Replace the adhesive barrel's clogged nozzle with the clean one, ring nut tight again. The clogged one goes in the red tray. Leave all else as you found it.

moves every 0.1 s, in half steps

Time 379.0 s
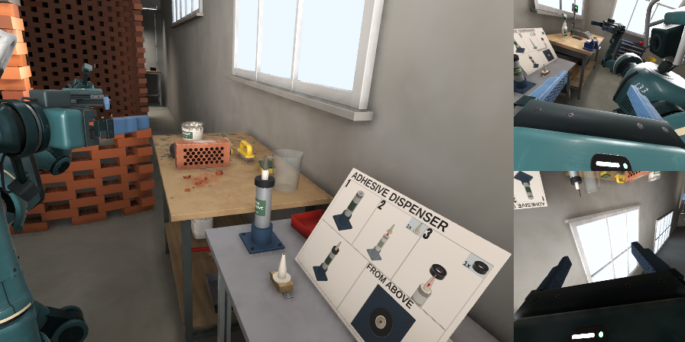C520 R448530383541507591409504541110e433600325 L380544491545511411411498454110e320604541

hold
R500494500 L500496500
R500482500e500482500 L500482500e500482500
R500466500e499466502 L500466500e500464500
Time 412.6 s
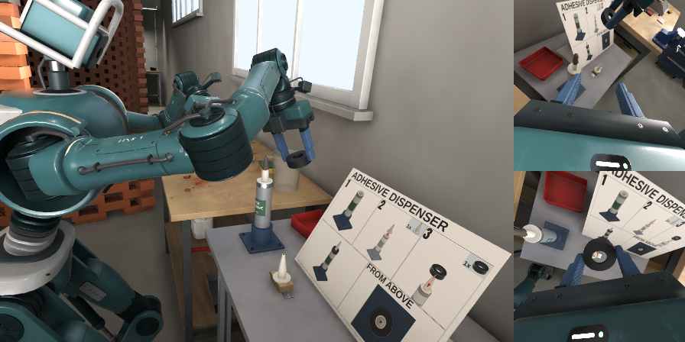C520 R529560433539592508578472444056e489533358 L484556476561555443439487422064e419571558

R546496404503504478500 L548546486514466509500
R544496405505506479500 L550550489514466509500
R540498413505506479500 L549550493514468509500
R534498424504504482500 L550550495514468509500
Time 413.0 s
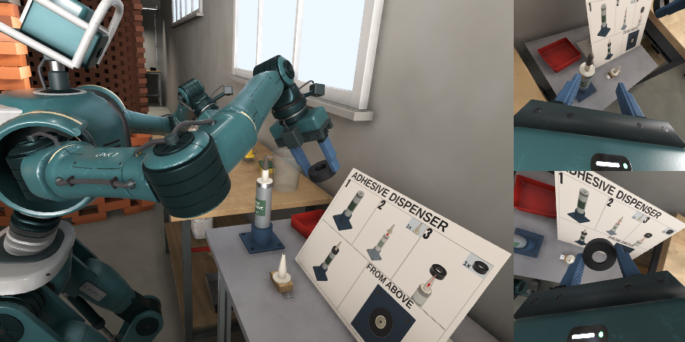C520 R539559413554584509570462440056e482537341 L495567473568565466461492408064e431570550

R528496439503502486500 L546548496513468507500
R521496453503502488500 L542544497511470507500
R512498476 L531534499509478506500
R504500493 L521522499507486504500
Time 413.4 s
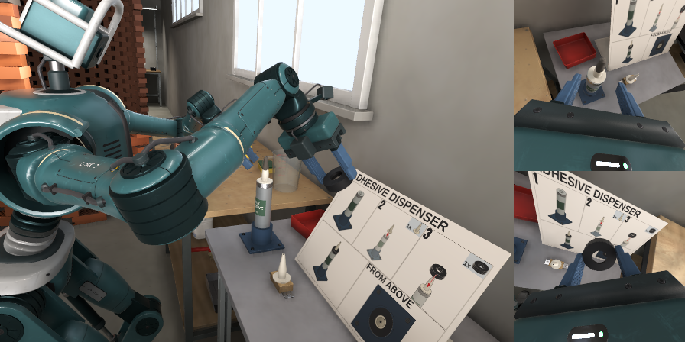C520 R544559403561579511566458438056e477540333 L504576472569571486481499402064e440571542

L510510500504492501500
hold
hold
L519512498500500502491
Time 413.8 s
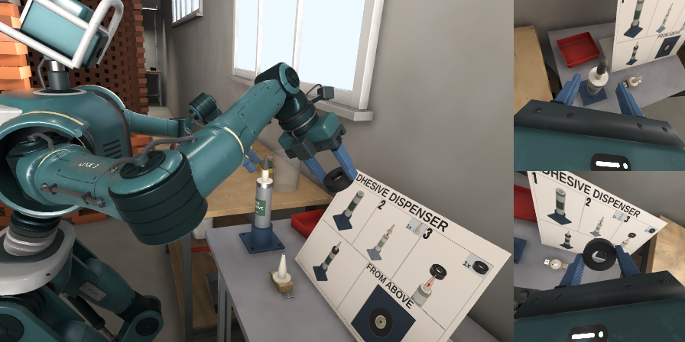C520 R544559403560579510566458438056e477540333 L505578472569572490485500401064e442571541

L540524497
L542530495
L536528496498500500491
L528524496
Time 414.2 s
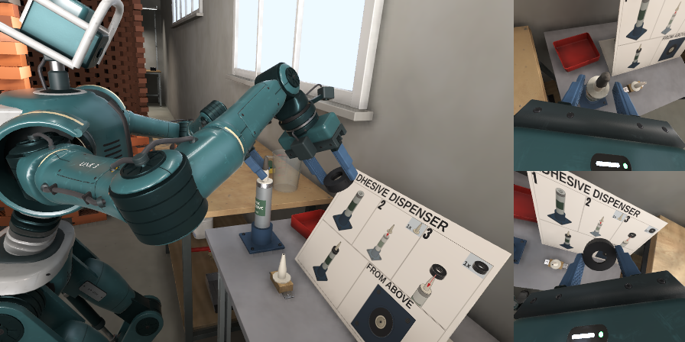C520 R544559403560579510566458438056e477540333 L513584472568572490485500401047e443573538

L521520497500500500491
L511512498
L502508500500500500491
hold
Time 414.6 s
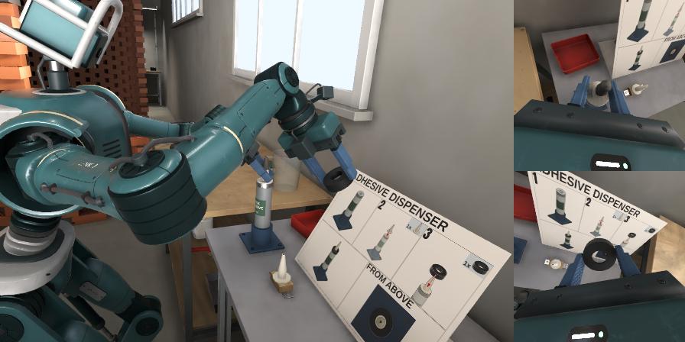C520 R544559403561579510566458438056e477540333 L516585471569572489485500401030e443574537

L500508500500502502491
hold
L500508500502500502491
hold
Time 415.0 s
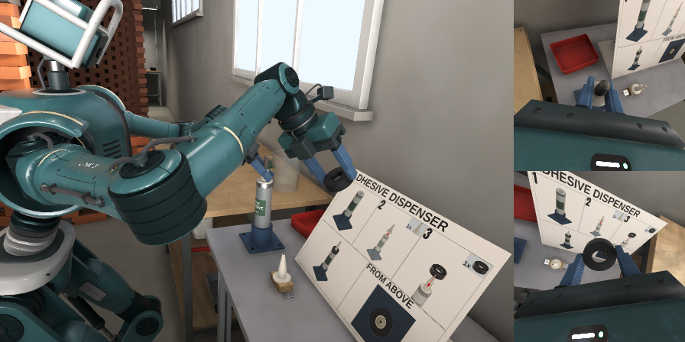C520 R544559403560579510566458438056e477540333 L516585471569572489484500401019e443574537

hold
hold
L500508502500500502491
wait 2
L500484502
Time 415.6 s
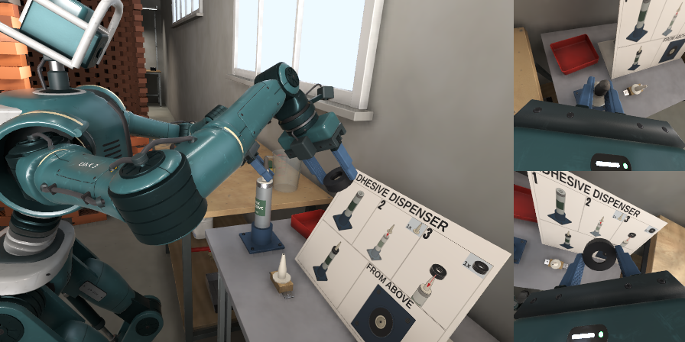C520 R544559403560579510566458438056e477540333 L516585471569572489484500401019e443574537

L505462505500502502500
L528454521500504500500
L553468539500506500500
L571490551500508500500
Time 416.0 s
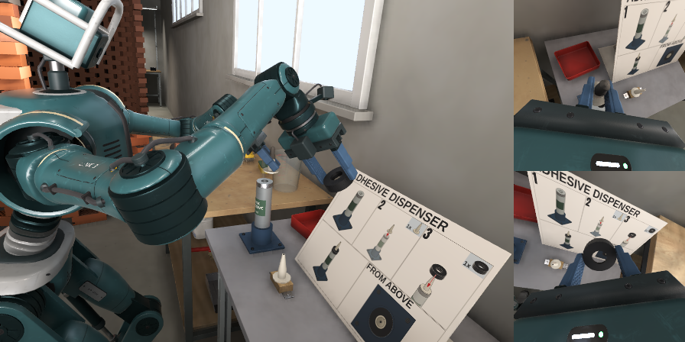C520 R544559403560579510566458438056e477540333 L522578475568572487482499402019e445570538

L578508554500508500500
L579524551500508498500
L576538544500506498500
L572554537500506498500
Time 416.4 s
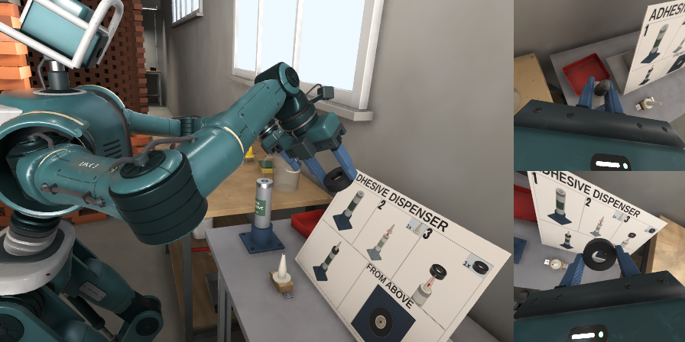C520 R544559403560579510566458438056e477540333 L539583486567573483476499403019e445570537

L565566529500508498500
L557578519500508498500
L550584513500506498500
L543586508500506500500
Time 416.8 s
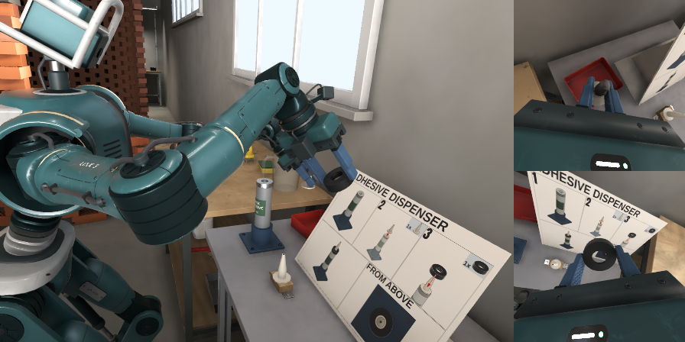C520 R544559403560579510566458438056e477540333 L552599491566572479471499404019e448574532

L538582506500506500500
L530570505500506498500
L522560503
L516544500500502500500
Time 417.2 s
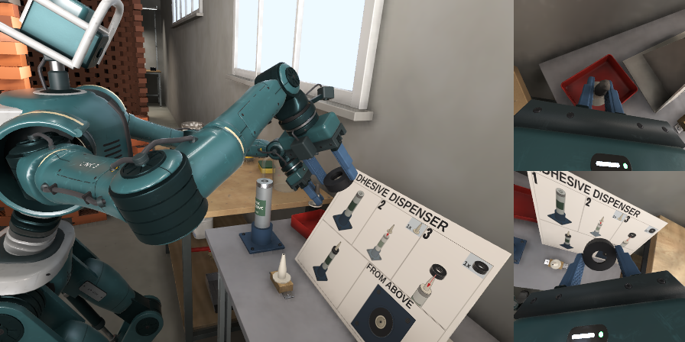C520 R544559403560579510566458438056e477540333 L558614493565572477467500406019e450578525

L512530501500502500500
L506516501
hold
hold
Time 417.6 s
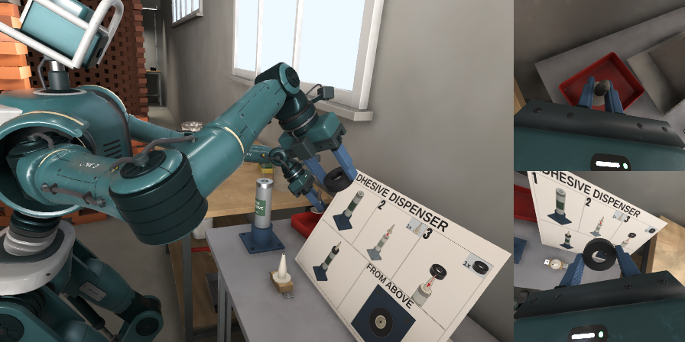C520 R544559403560579510566458438056e477540333 L560619493565572476466500406019e451579522

hold
L504520493
L507540487502502500500
L507550489
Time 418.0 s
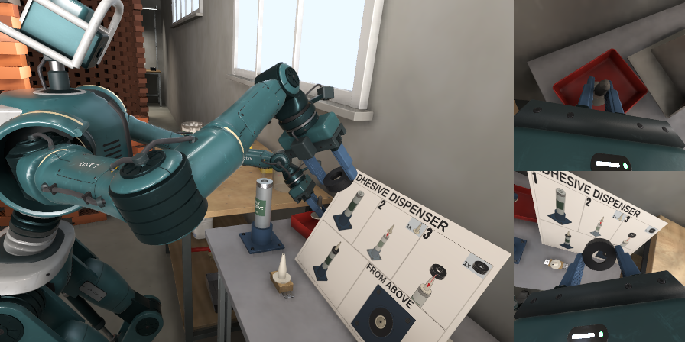C520 R544559403560579510566458438056e477540333 L561624491565572476465500406019e452580520

L503546495
L500540500
L500530500
L500514500
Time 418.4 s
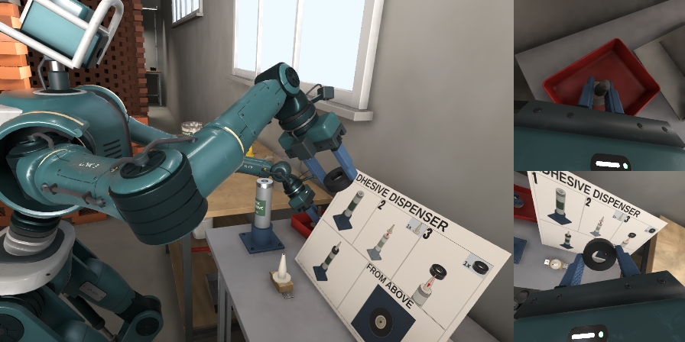C520 R544559403560579510566458438056e477540333 L561632491565572476465500406019e452583516

L500504500
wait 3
L500502500
L500506500
L500508500
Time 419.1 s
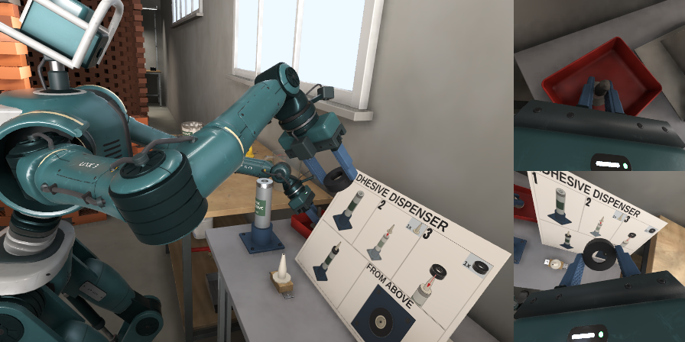C520 R544559403560579510566458438056e477540333 L561633491565572476465500406019e452583516

L500510500
L500510500
L500500500
hold
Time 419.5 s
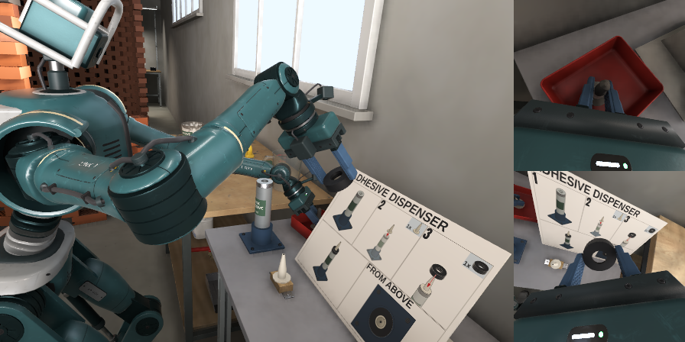C520 R544559403560579510566458438056e477540333 L561633491565572476465500406019e452583515

hold
hold
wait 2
L500500500500500500523
hold
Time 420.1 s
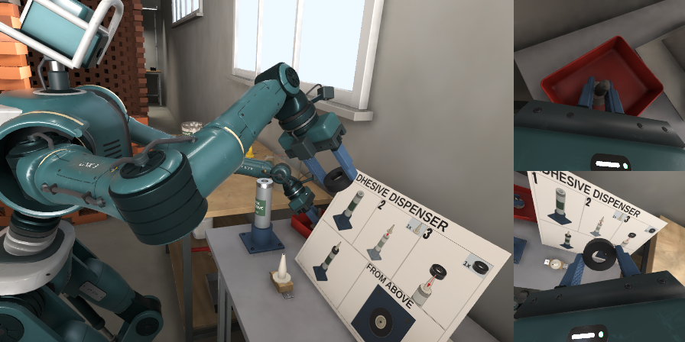C520 R544559403560579510566458438056e477540333 L561633491565572476465500406020e452583515

hold
hold
hold
hold
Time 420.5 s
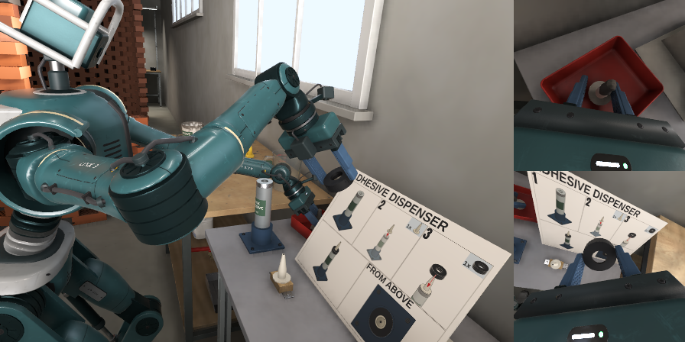C520 R544559403560579510566458438056e477540333 L561633491565572476465500406042e452583515

L498498500500500500514
L482482506
L462460514
L449438525
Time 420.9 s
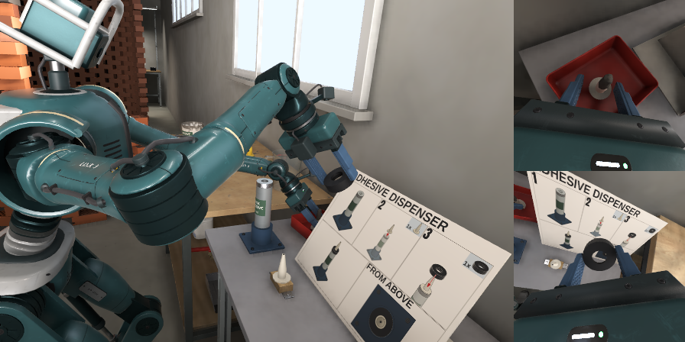C520 R544559403560579511566458438056e477540333 L557629492565572476465500406056e449584522

L442424530498502500500
L430428529
L415440524500502502500
L402460517
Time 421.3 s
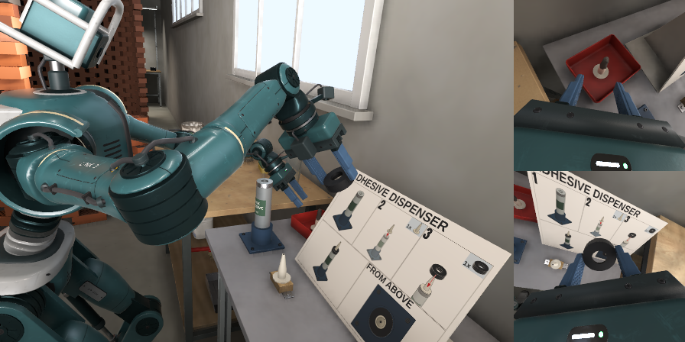C520 R544559403560579511566458438056e477540333 L542614498565572476465500406056e437582540

L393476509500504500500
L390486506
L390486504
L392488498500502502500
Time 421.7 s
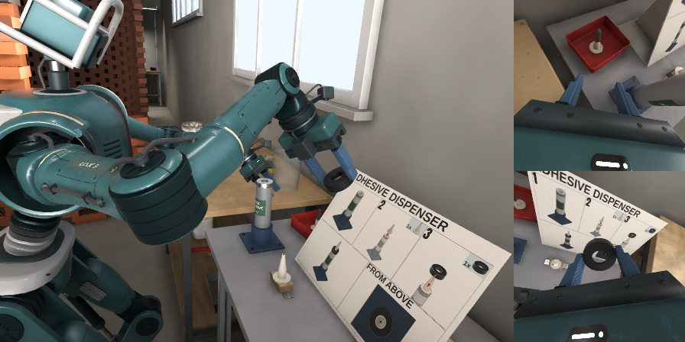C520 R544559403560579511566458438056e477540333 L519609500565572475464501407056e420582553

L392488488500504502500
L396488470
L402492453498502502500
L419494433498502502500
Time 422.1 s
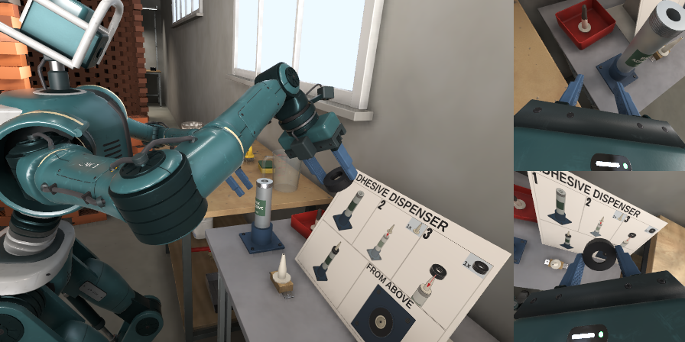C520 R544559403560579510566458438056e477540333 L496607494564572474462500408056e407581559

L437496416500504502500
L457500400
L475504394500502500500e572542446
L499506393500502500500
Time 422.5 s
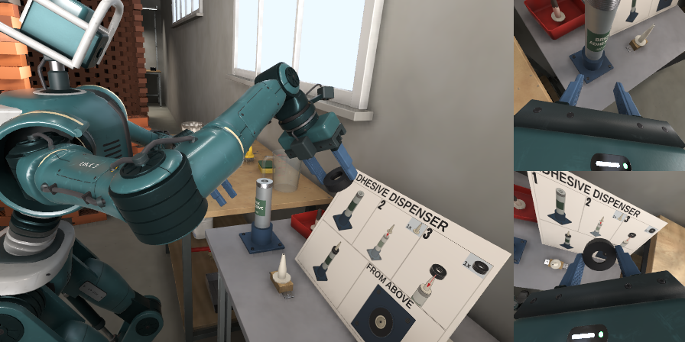C520 R544559403560579510566458438056e477540333 L486607474564572473460500408056e416588552

L521508396500504500500
L542512403
L559514411500502500500
L568516417500502500500
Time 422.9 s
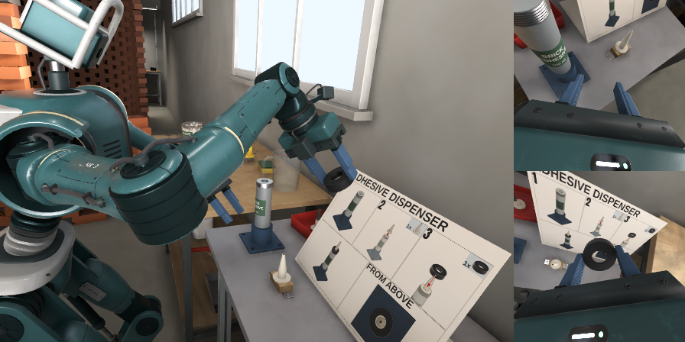C520 R544559403560579510566458438056e477540333 L495609452563572472459500409056e434595534

L572516418
L569516421500502498500
L566516427
L558520441498502500500
